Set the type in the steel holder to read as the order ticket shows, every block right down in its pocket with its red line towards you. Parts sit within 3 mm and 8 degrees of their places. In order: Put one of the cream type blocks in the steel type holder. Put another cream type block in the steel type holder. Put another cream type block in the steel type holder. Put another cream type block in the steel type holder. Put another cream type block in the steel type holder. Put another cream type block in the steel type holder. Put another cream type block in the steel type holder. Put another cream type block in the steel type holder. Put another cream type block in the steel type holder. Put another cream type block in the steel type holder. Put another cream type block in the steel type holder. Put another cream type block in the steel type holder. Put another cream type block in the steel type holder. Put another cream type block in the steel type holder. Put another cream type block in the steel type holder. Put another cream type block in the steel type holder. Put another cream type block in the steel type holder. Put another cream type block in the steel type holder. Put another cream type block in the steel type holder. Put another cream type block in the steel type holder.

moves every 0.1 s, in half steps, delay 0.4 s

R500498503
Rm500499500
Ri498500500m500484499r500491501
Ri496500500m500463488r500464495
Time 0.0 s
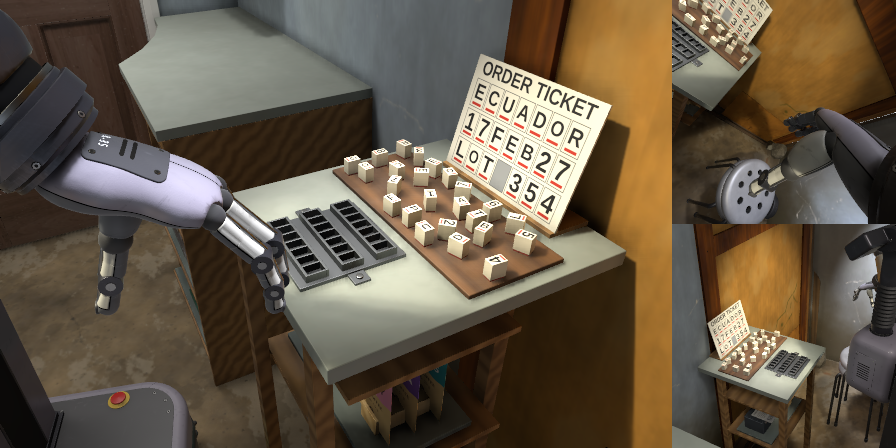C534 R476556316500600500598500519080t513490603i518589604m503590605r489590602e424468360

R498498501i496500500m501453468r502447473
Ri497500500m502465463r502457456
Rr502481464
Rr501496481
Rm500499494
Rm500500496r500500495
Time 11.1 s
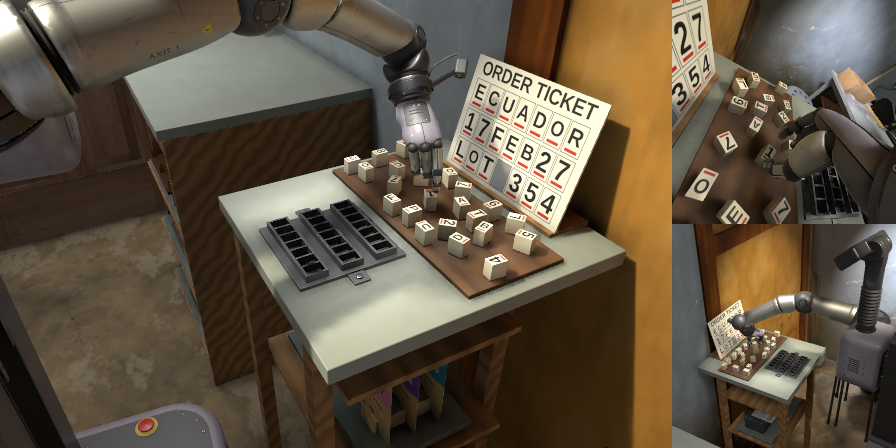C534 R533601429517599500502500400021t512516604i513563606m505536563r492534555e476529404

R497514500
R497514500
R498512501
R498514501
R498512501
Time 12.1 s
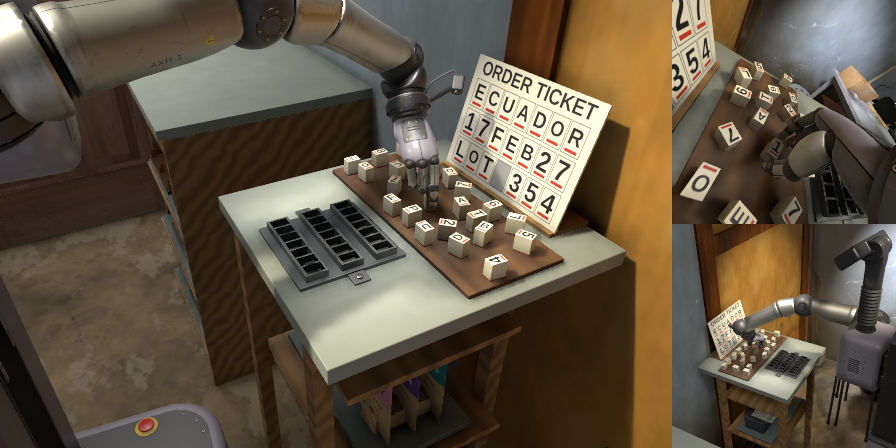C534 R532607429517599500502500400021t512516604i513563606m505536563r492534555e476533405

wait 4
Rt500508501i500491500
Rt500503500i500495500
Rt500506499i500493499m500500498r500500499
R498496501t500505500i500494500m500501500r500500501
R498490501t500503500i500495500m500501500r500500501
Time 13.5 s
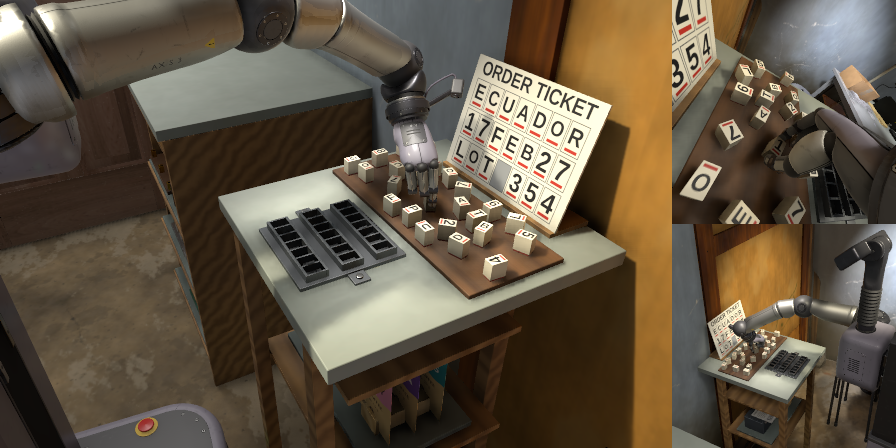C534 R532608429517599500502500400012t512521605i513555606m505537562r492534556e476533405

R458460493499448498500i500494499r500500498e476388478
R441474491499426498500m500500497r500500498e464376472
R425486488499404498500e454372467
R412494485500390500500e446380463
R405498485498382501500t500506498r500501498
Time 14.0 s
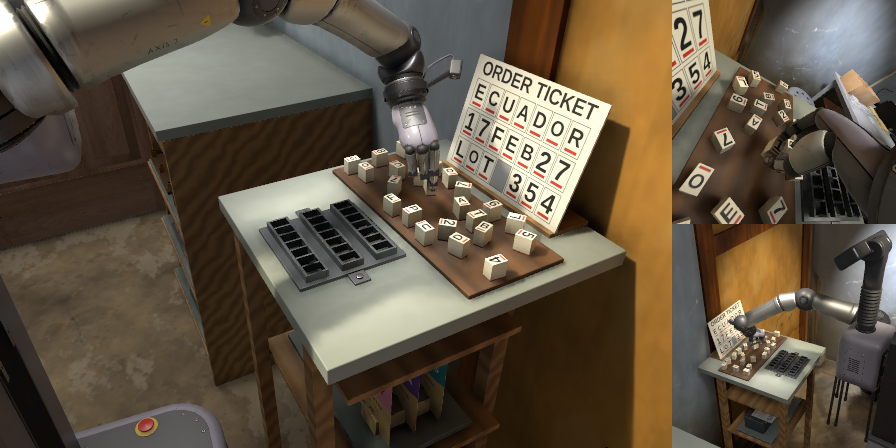C534 R531599429517598502510500400011t513522605i513555605m505537558r492534553e475520402

R402500485498380501500
R401502486497380502500
R401506486498380504500e459438461
R399512484498378504500e493460433
R402514485498380504500e529480404
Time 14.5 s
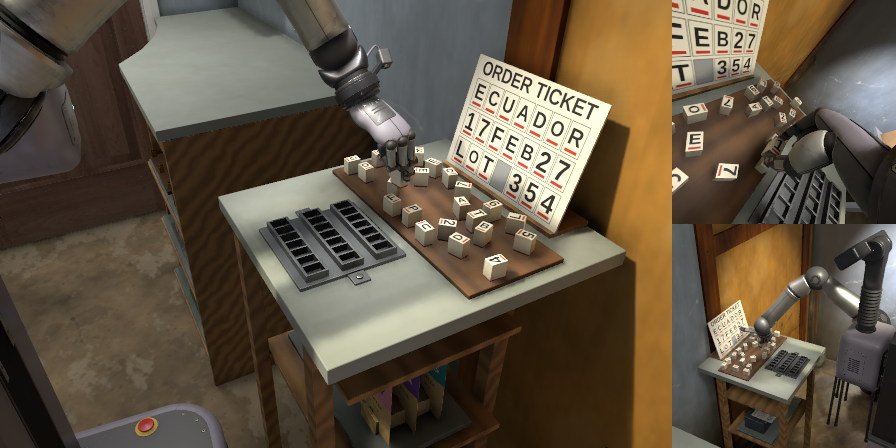C534 R517596427514598513570499429011t513522604i513555606m505537556r492534550e464497395

R410516489500388503500
R422514492500402500500
R443510497500426500500
R462508498500450500500
R478502501500472500500
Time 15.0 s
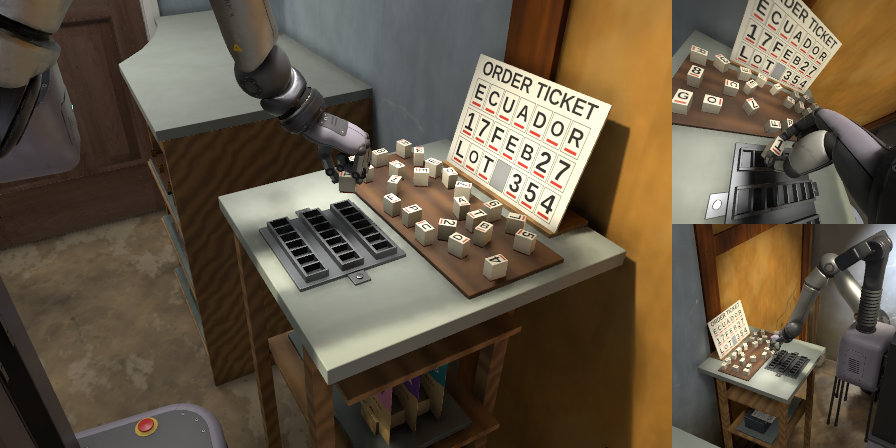C534 R497598424500599517600500503011t513522604i513555606m505537556r492535549e463489382

hold
hold
hold
hold
hold
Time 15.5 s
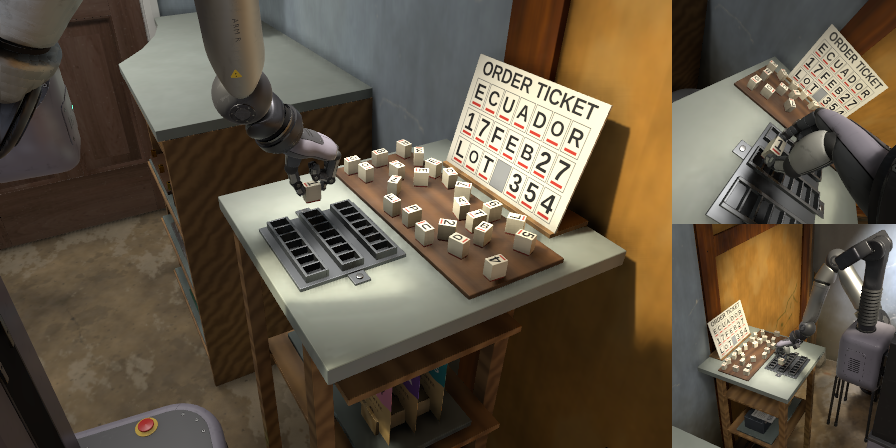C534 R488600423492598516590500544011t513522604i513555606m505537556r492535549e468491372

hold
R500500503
hold
R500502503
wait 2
Rt499505499i501493498
hold
R500500500
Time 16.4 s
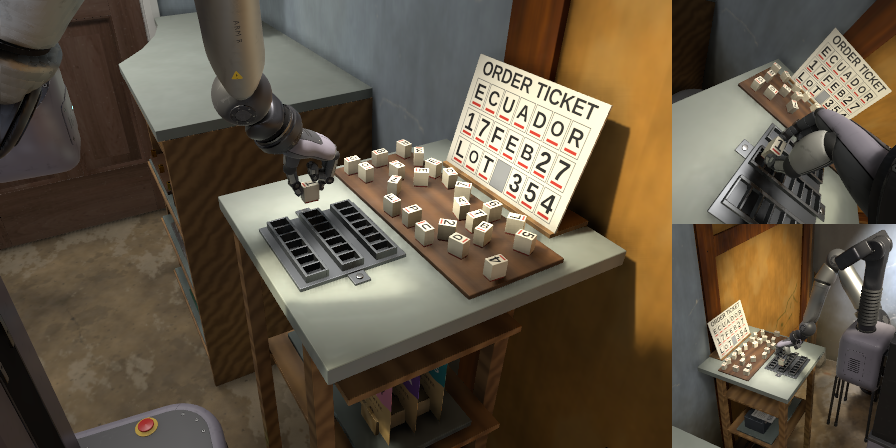C534 R488600423492598516589500545011t513522604i513555606m505537556r492535549e468491372

R500504500
R500510500500498500500
R500514500
R500514500
R500514500
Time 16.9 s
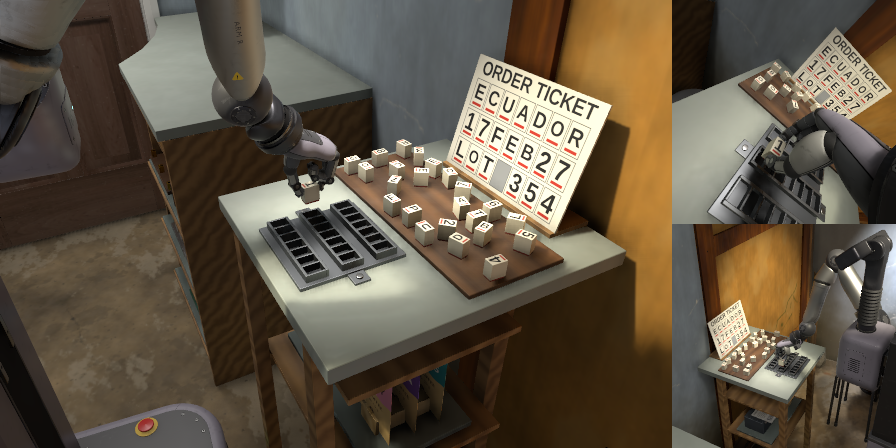C534 R488600423492598516589500545011t512522604i513554605m505537556r492535549e468491372

R500514500
R498514501
R498514501
R498514501t502506499i501495499
R498514501
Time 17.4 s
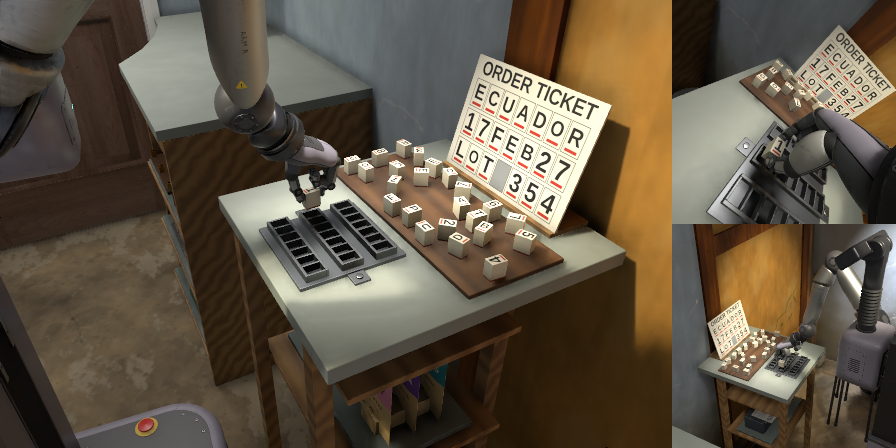C534 R488603423492598516589500546011t511522604i513554605m505537556r492535549e471494372

R498514501
R498516501
R498516501
R500514500
R498512501
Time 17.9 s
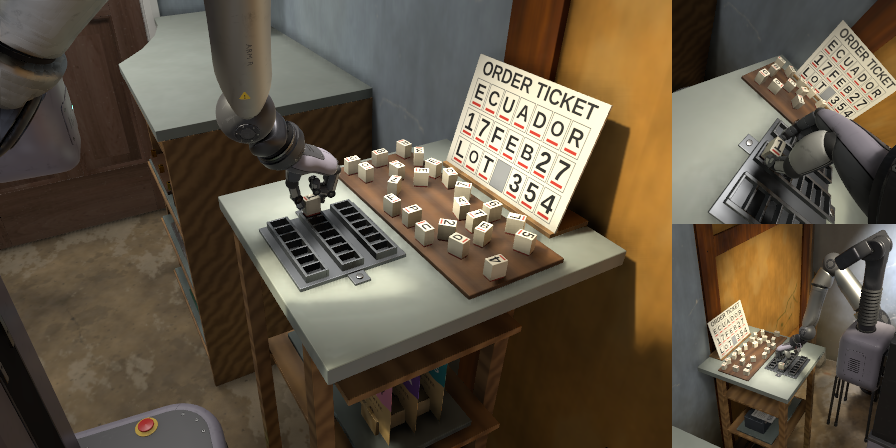C534 R488606423492598516589500546011t513522604i513554605m505537556r492535549e473497372

hold
hold
R498498501
hold
hold
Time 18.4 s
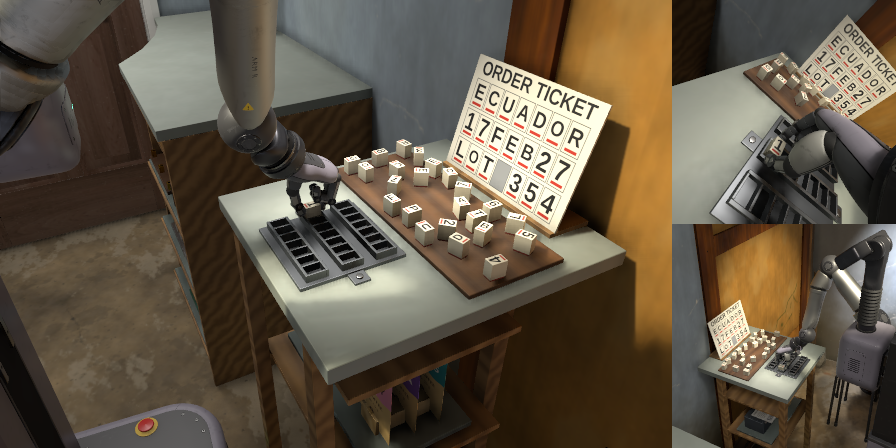C534 R488609423492598516589500546011t513522604i513554605m505537556r492535549e475499373

R498500501
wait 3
Re514514475
Re525528450
Re532542429
Re532550425
Rt500504499i500496499e526548434
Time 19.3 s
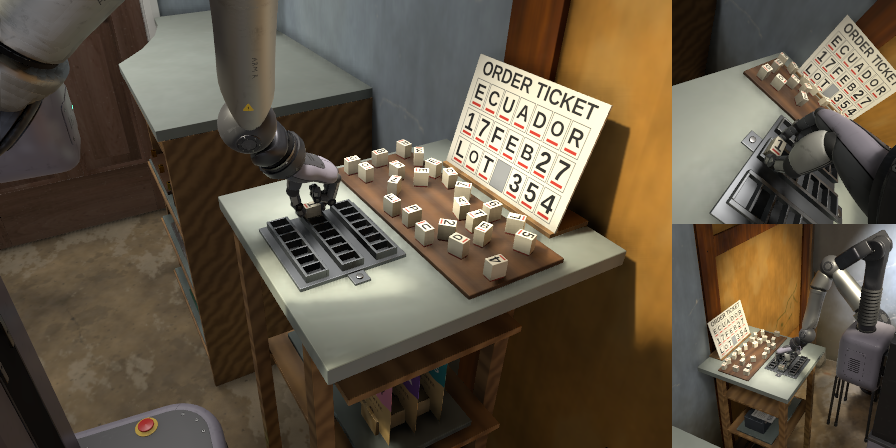C534 R488609423492598516589500546011t513522604i513554605m505537556r492535549e475499372

Rt500501500i500499500
Rt500499500i500501500
Rt500497500i500503500
R498498501t500496500i500504500
R498490501t500496500i500506500m500500501r500500501
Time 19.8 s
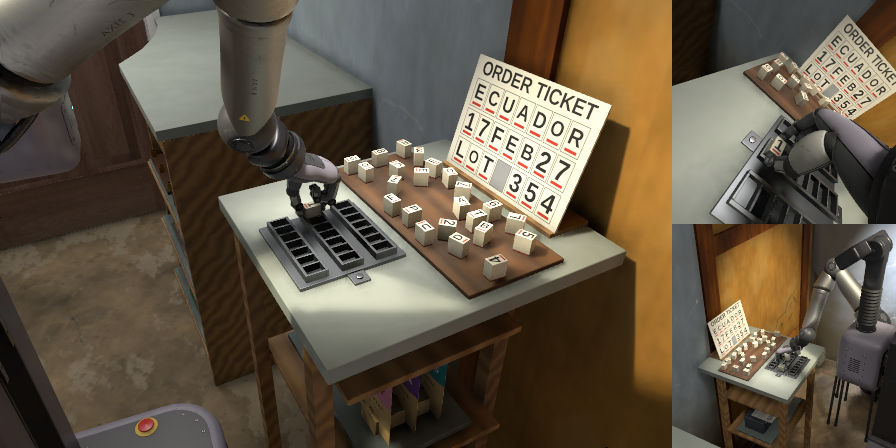C534 R488609423492598516589500546011t513522604i513555605m505537556r492535549e481507360

R498478501t500498500i500504500m500499503r500499503
R500462500m500500504r500499504
R506454505499504498500m500500504r500499504
R523452515498510497500m500500503r500500503e473456514
R546460529495520496500m500500502e476462542
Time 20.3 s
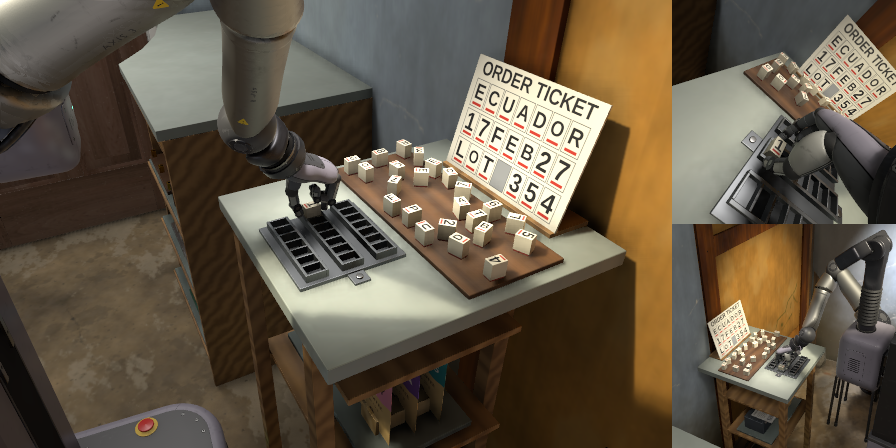C534 R488608423492598516589500546018t513517604i513560606m505537557r492535550e480507359

R575474545492532496500e482472573
R598486560489542498500m500500501e483484602
R612494569488548497500e486500619
R620500576486550498500e491520623
R623506576488552497500e501546616
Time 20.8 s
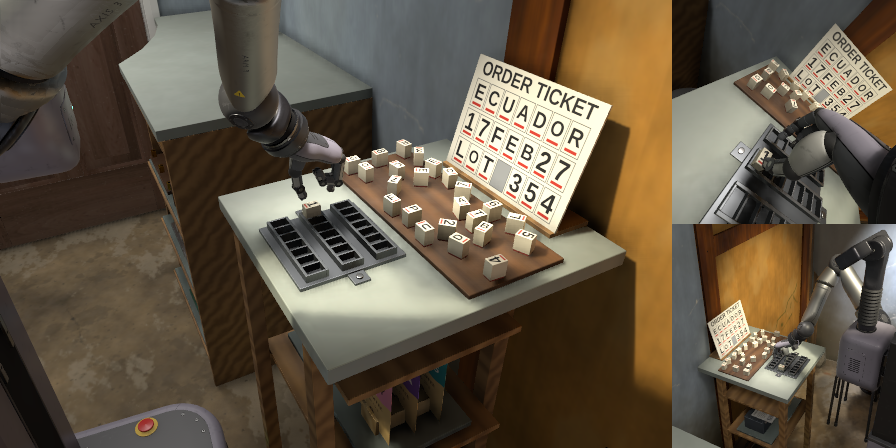C534 R492600425494599515592499540019t512517604i513562606m505536562r492534555e476499363

R619510574486552498500
R608514567489548498500
R590514556490540500500
R564512540493528500500
R539508523496518501500
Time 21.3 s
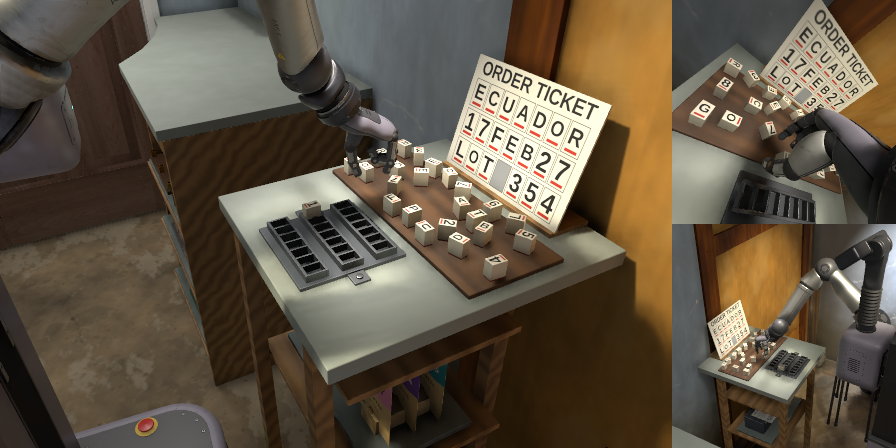C534 R516600439499600506600500508019t512517604i513562606m505536562r492534555e475504386

hold
R508500504
hold
R500498500
hold
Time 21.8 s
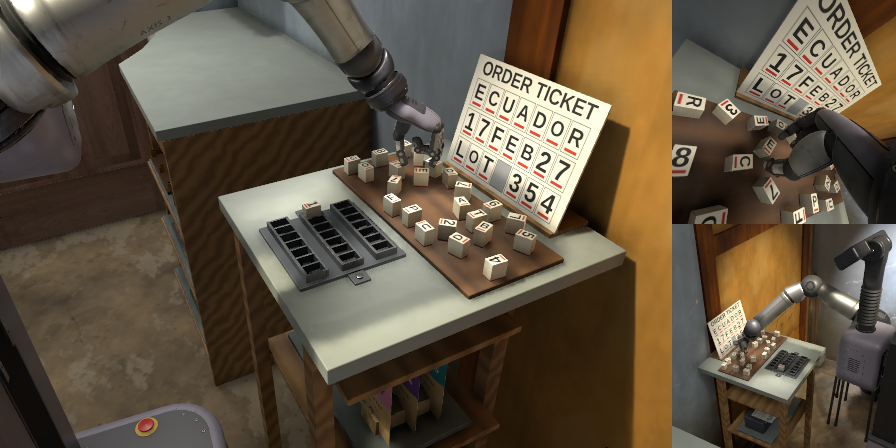C534 R531603448500600500599500486019t512517604i513562606m505536562r492534555e477517396

hold
hold
hold
R498496497
hold
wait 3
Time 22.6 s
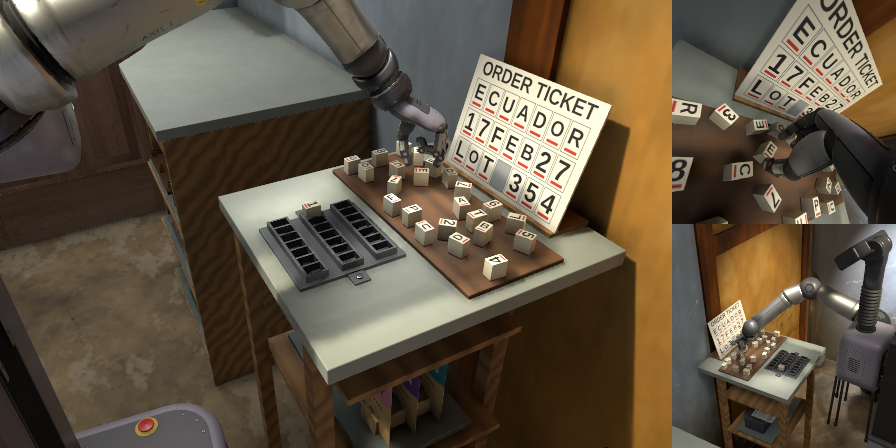C534 R532603448500600500599500485019t512517604i513562606m505536562r492534555e477517396

R498506501500502500500
R498514501
R498524501
R498526501
R497524500
R497516500
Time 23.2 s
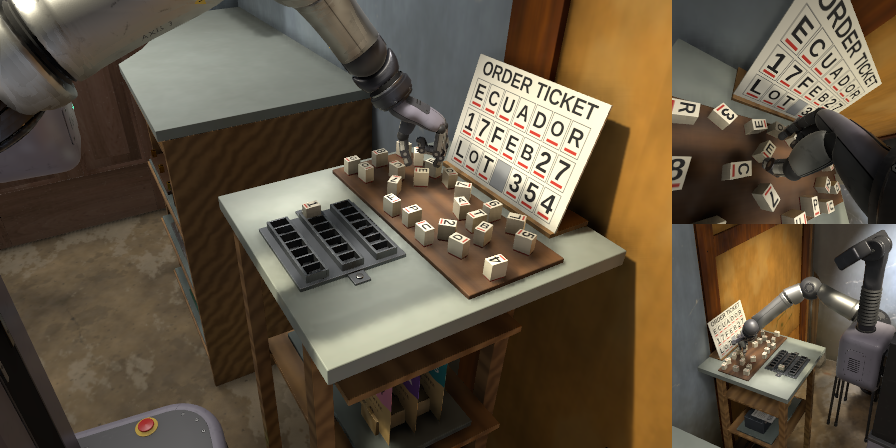C534 R532604448500600500599500484019t512517604i513562606m505536562r492534555e477517396

hold
hold
R498500501
hold
hold
